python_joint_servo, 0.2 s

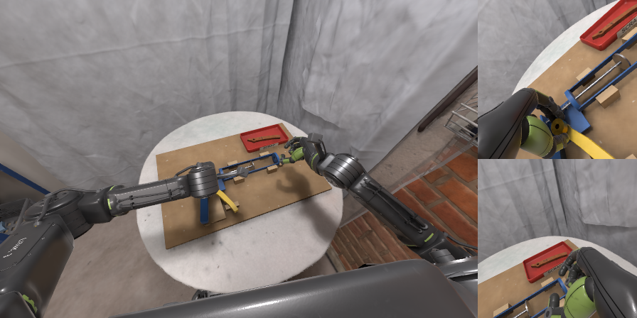R joints 0 49 -15 128 20 -53 96, 467 -222 148, 42 62 -67, 83 -56 -1, 18, tips 17 24 106, 17 70 108, 6 44 74, -10 40 66, -22 39 59. L joints 55 23 -85 112 20 -94 90, 431 29 65, 1 0 -100, -99 -10 -1, 20, tips 15 -29 124, 24 -64 125, 6 -65 125, -10 -40 63, -21 -39 57. Torso joints 423. Base. Head -9 52. Camera 96 -14 625, 61 -10 -79, -16 -99 0
right.servo_j([-0.008, 0.855, -0.256, 2.234, 0.347, -0.933, 1.667])
right.gripper.move(0.018)
right.move_thumb(0.017, 0.024, 0.106)
right.move_index(0.017, 0.070, 0.108)
right.move_middle(0.006, 0.044, 0.074)
right.move_ring(-0.010, 0.040, 0.066)
right.move_little(-0.022, 0.039, 0.059)
left.servo_j([0.968, 0.409, -1.481, 1.960, 0.346, -1.636, 1.572])
left.gripper.move(0.020)
left.move_thumb(0.015, -0.029, 0.124)
left.move_index(0.024, -0.064, 0.125)
left.move_middle(0.006, -0.065, 0.125)
left.move_ring(-0.010, -0.040, 0.063)
left.move_little(-0.021, -0.039, 0.057)
torso.move(0.423)
base.move(0.000, 0.000, 0.000)
head.move(-0.158, 0.908)

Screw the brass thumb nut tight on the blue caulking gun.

right.gripper.move(0.019)
right.move_index(0.016, 0.070, 0.108)
right.move_middle(0.006, 0.044, 0.073)
right.move_little(-0.021, 0.039, 0.059)
left.servo_j([1.024, 0.536, -1.524, 2.000, 0.432, -1.314, 1.263])
left.gripper.move(0.006)
left.move_thumb(0.016, -0.041, 0.121)
left.move_index(0.023, -0.059, 0.123)
left.move_middle(0.006, -0.058, 0.123)
left.move_ring(-0.010, -0.040, 0.060)
left.move_little(-0.020, -0.039, 0.055)
head.move(-0.160, 0.907)
